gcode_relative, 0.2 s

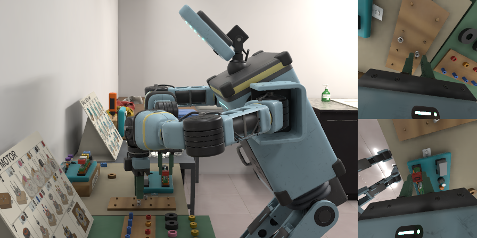R 378 69 873, 0 0 -100, 100 -2 0, 24. L 467 228 848, 0 0 -100, -19 98 0, 20. Base. Camera 446 1525 1297, -8 -98 -16, -100 7 2

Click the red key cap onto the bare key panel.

T1 G91 G1 X0.0 Y0.0 Z0.0 A0.0 B0.0 C0.0 S11.7
T2 G91 G1 X0.3 Y0.5 Z-16.0
